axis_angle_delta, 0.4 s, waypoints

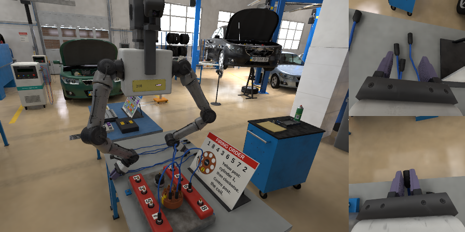R 143 -267 29, 13 -76 -64, -99 -17 0, 16. L 67 284 76, -6 76 -64, 100 8 0, 60. Base. Camera 1182 -300 849, -85 37 -37, 38 92 4

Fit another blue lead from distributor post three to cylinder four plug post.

right position: 0.0 0.0 0.0; gripper: 0.0
left position: -0.6 -0.1 -4.2; rotation: -0.02 0.00 1.00 0.5; gripper: 2.2
base: 0.0 0.0 0.0
